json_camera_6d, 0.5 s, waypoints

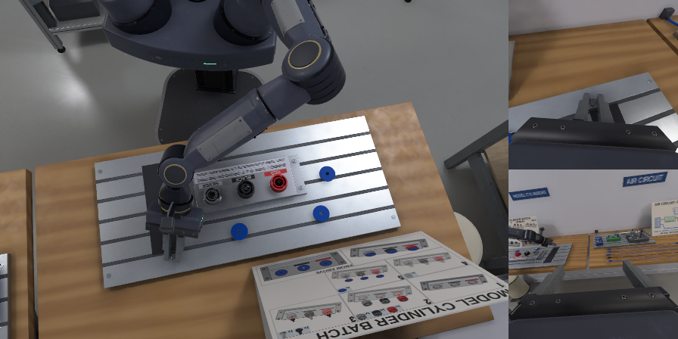R -669 -371 734, 20 98 -1, -98 20 -9, 110. L -180 190 827, -14 89 44, -99 -16 2, 14. Base. Camera 876, 4 -32 -95
{"right": {"position": [-0.669, -0.371, 0.734], "rotation": [0.086, -0.028, -0.996, -0.976, 0.199, -0.090], "gripper": 0.110}, "left": {"position": [-0.180, 0.190, 0.827], "rotation": [-0.086, 0.435, -0.896, -0.987, -0.162, 0.016], "gripper": 0.014}, "base": [0.000, 0.000, 0.000]}

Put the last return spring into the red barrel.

{"right": {"position": [-0.669, -0.371, 0.734], "rotation": [0.087, -0.029, -0.996, -0.976, 0.199, -0.091], "gripper": 0.110}, "left": {"position": [-0.137, 0.147, 0.793], "rotation": [-0.049, 0.441, -0.896, -0.994, -0.112, -0.001], "gripper": 0.000}, "base": [0.000, 0.000, 0.000]}
